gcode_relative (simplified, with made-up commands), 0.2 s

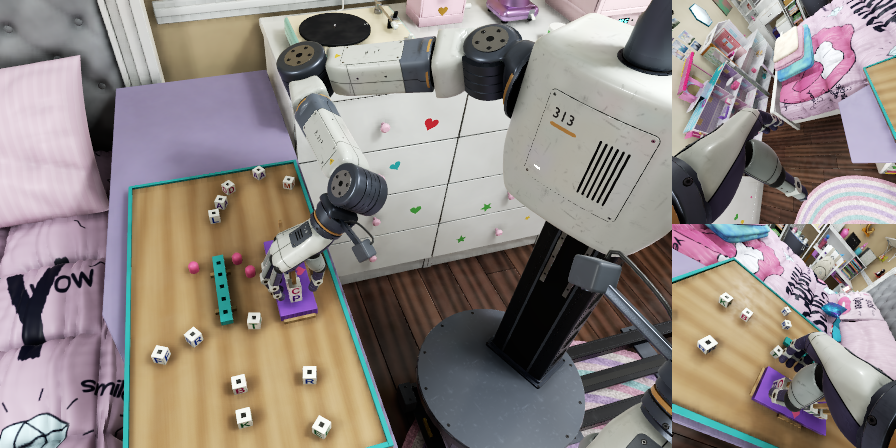R 491 -234 839, 2 0 -100, 91 -41 2, 42, tips 15 18 124, 21 76 126, 5 75 126, -13 74 122, -27 75 110. L 575 244 1094, 0 0 -100, -100 0 0, 96, tips 15 12 123, 21 -106 124, 4 -106 125, -13 -107 122, -28 -104 102. Base. Camera 779 212 1546, -45 -53 -72, -77 64 1

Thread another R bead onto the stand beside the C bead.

T1 G91 G1 X21.8 Y39.8 Z0.1 A0.2 B0.5 C-4.6 S42.8
